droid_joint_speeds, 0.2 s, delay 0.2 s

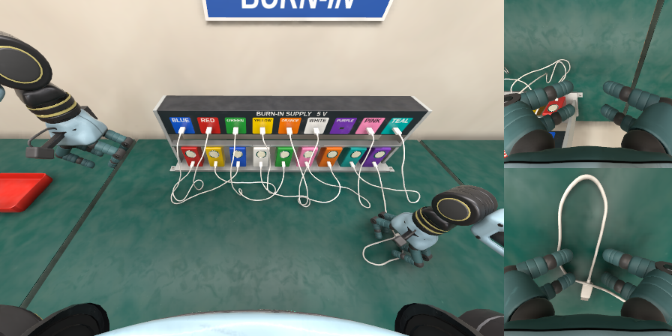R joints 109 113 -125 131 79 -83 -6, 275 -395 -2, -5 9 -99, 89 45 0, 34, tips 19 -25 110, 19 25 109, -19 25 110, -19 -25 109. L joints 135 76 -117 113 106 -101 -54, 400 345 211, 0 0 -100, -1 100 0, 34, tips 19 25 110, 19 -25 109, -19 -25 109, -19 25 110. Torso joints 622. Base. Head 0 50. Camera 129 0 518, 64 0 -77, 0 -100 0

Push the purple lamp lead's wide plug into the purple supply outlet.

[0.04, 0.06, 0.21, 0.08, 0.13, -0.22, 0.00, 0.69, 0.000, 0.000, 0.000, 0.000, 0.000, 0.000, 0.000, 0.000, 0.000, 0.000, 0.000, 0.000, 0.00, 0.00, 0.00, 0.00, 0.00, 0.00, 0.00, 0.70, 0.000, 0.000, 0.000, 0.000, 0.000, 0.000, 0.000, 0.000, 0.000, 0.000, 0.000, 0.000, 0.000, 0.000, 0.000, 0.00, 0.00, 0.00]
